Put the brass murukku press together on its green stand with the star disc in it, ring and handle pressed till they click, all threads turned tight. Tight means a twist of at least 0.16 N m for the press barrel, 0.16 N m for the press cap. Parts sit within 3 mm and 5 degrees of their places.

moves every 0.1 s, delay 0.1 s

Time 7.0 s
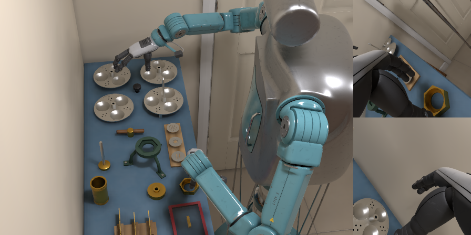C546 R459796595466594505411470466096t515488623i521606624m504606625e558775637 L511825500486599508493507401071t515496625i521410625m504410625e557790418

L493528505495499490500
L492531505494499491500
L495528503496500494500e495507516
L498522501
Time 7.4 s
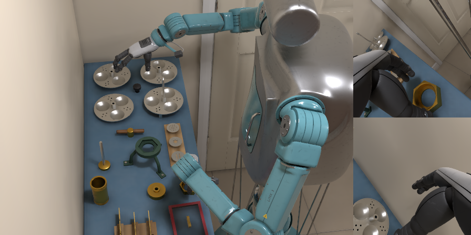C546 R459796595466594505411470466096t515488623i521606624m504606625e558775637 L508836502498600502494502400071t515496625i521410625m504410625e552792424

L500513500
hold
hold
hold
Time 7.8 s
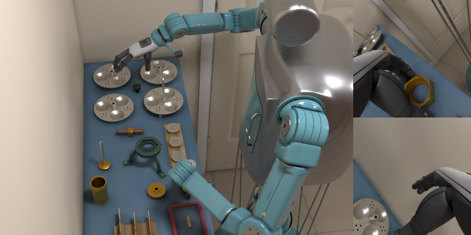C546 R459796595466594505411470466096t515488623i521606624m504606625e558775637 L508842502500600501494501400071t515496625i521410625m504410625e552794427

Lt500496500i500505500m500505500
hold
Li500505500m500505500
Lt500496500i500505500m500505500
Li500505500m500505500
